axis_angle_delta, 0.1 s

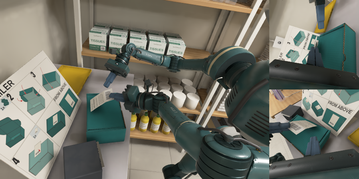R 546 -332 138, 53 59 -61, 75 -67 1, 0. L 527 -226 153, 77 -57 -29, -37 -3 -93, 0. Base. Camera 595 320 590, -22 -78 -58, -97 18 13

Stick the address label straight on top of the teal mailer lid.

right position: 0.9 1.7 -0.4
left position: -0.3 -0.2 -2.8; rotation: -0.02 0.98 -0.22 3.3; gripper: 0.4
base: 0.0 0.0 0.0
